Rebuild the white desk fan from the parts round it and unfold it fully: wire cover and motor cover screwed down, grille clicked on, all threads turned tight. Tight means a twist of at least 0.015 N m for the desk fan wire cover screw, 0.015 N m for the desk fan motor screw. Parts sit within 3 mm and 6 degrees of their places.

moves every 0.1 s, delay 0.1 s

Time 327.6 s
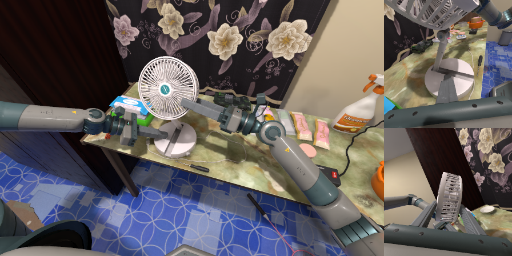C549 R495592359409487539528548583073e606632272 L474644365584551519522500403000e357565312 E517548

R500501500531501491500
R500504500531501491500
R500506501530502491500
R500509502530502491500
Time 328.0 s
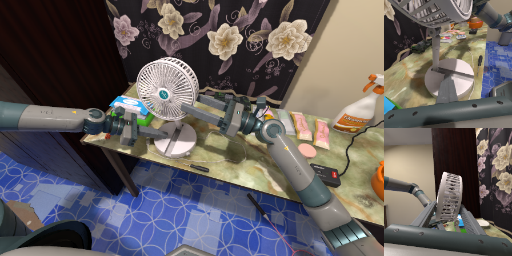C549 R495592359407483533531517594072e601636271 L474644365584551519522500403000e357565312 E517548

R501511504530502491500
R501511507527502491500
R505502518511502496500
R507493527495502501500
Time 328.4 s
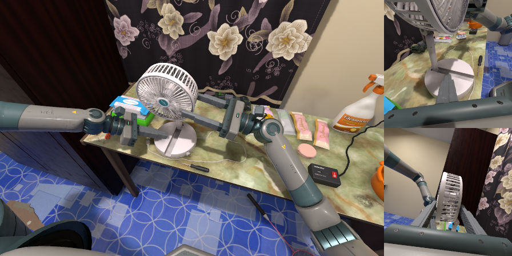C549 R495594359406482528531484594073e595639271 L474644365584551519522500403000e357565312 E517548

R509491530491503502500
R507494524
R505497516
R504498512
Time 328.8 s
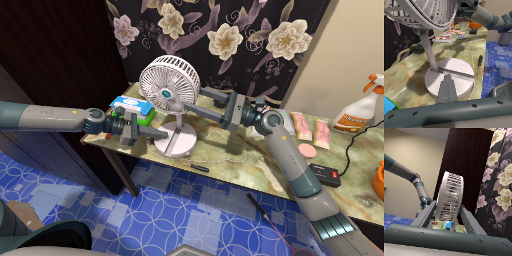C549 R497593366406483529530493595073e595635276 L474643365584551519522500403000e357565312 E517548

R504499511504503499500
R504499510
hold
hold
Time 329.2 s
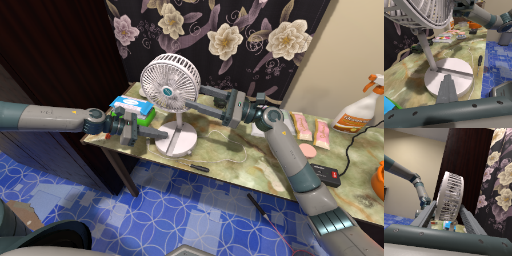C549 R498592368405483527528492596073e594634278 L474643365584551519522500403000e357565312 E517548

hold
hold
R501500504
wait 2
R501500504502504500531
hold
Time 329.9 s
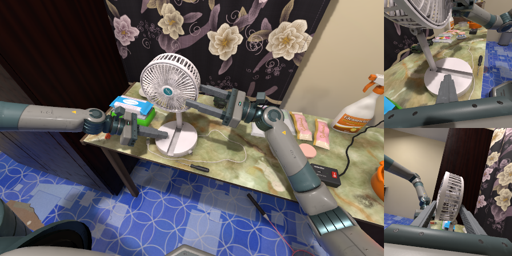C549 R498592369405483527529491595073e594634278 L474643365584551519522500403000e357565312 E517548

hold
hold
hold
hold
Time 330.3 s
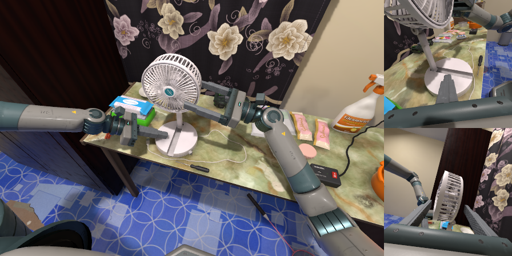C549 R498592369406483530532490594104e594635277 L474644365584551519522500403000e357565312 E517548

R502500500 L499509498499500503540
R507501498 L499503498499500503540
R515502495 L498496497499500502540
R525504491 L490487495499500502532e495484495
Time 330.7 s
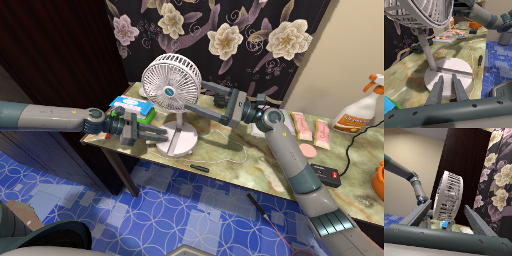C549 R500593369406483530532490594104e595635276 L474643364583552519522500403040e357563312 E517548

R533505488 L479478493e487481483
R539505484 L466469491
R543506483 L456466488
R542506484 L450464487
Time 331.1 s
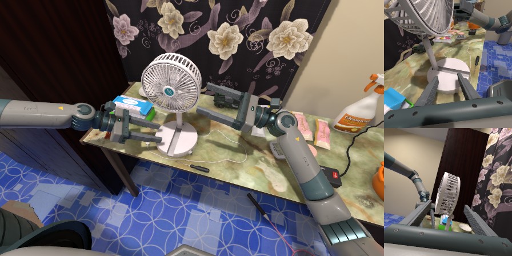C549 R510594365406483530532490594104e600636271 L466636362583553519522500403060e353558306 E517548

R538507487 L450465487
R526505491 L463475490
hold
R505501498 L494495497
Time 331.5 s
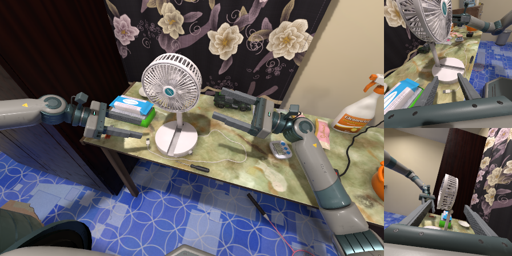C549 R521596362406483530532490594104e607636265 L452627359583553519523500403060e345557288 E517548

hold
hold
hold
hold
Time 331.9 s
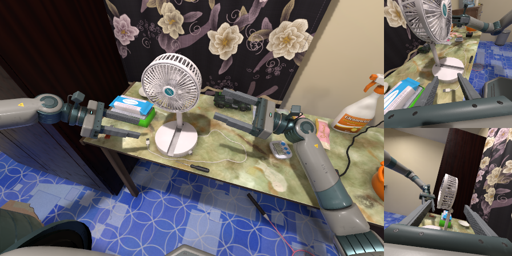C549 R522597362406483530532490594104e607637264 L451626359583553519522500403060e344557286 E517548

hold
R501499498
hold
hold
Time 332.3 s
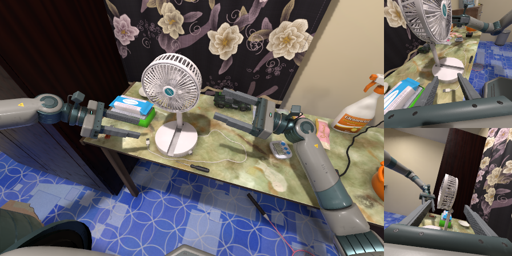C549 R522596361406483530532490594104e607637264 L451626359583553519522500403060e344557286 E517548

hold
hold
hold
hold
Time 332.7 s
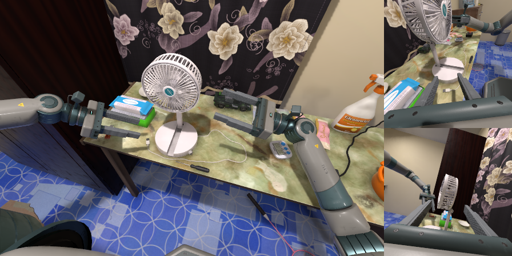C549 R522596361406483530532490594104e607637264 L451626359583553519522500403060e344557286 E517548

done
